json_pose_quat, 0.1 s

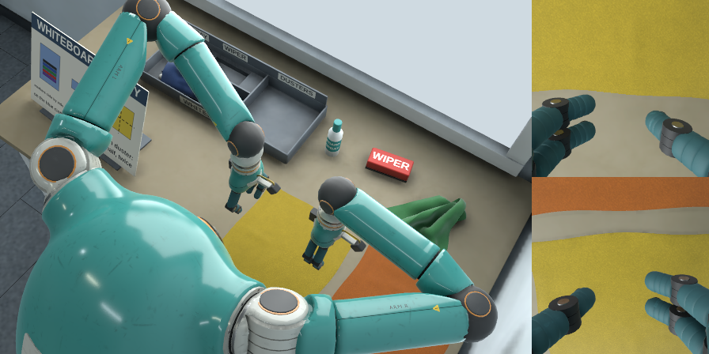R 348 -180 104, 0 0 -100, -100 0 0, 38, tips 0 -28 146, 12 27 147, -12 27 147. L 343 31 105, 0 0 -100, -100 0 0, 38, tips 0 28 146, 12 -27 146, -12 -27 146. Base. Camera -176 -375 1264, 44 30 -85, 60 -80 3
{"right": {"position": [0.348, -0.180, 0.104], "rotation": [0.002, 0.708, -0.706, 0.000], "gripper": 0.038, "thumb": [0.000, -0.028, 0.146], "index": [0.012, 0.027, 0.147], "middle": [-0.012, 0.027, 0.147]}, "left": {"position": [0.343, 0.031, 0.105], "rotation": [0.002, 0.707, -0.707, -0.001], "gripper": 0.038, "thumb": [0.000, 0.028, 0.146], "index": [0.012, -0.027, 0.146], "middle": [-0.012, -0.027, 0.146]}, "base": [0.000, 0.000, 0.000]}

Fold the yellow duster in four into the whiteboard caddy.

{"right": {"position": [0.345, -0.188, 0.077], "rotation": [0.003, 0.708, -0.706, 0.000]}, "left": {"position": [0.341, 0.025, 0.077], "thumb": [0.000, 0.028, 0.145]}}
